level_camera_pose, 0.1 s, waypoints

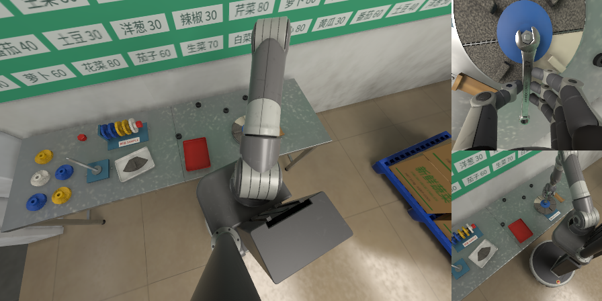R 216 930 652, -5 99 12, -78 -11 62, 11, tips 0 -19 175, 30 17 178, 0 16 178, -30 16 178. Base. Camera 1026, 0 92 40, 100 0 0
R554733413495599512422489562011t500500500i500500500m500500500r500500500 B500500500

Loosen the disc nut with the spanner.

R544733418489599508402488516000t500528486i500484494m500484494r500484494 B501500501
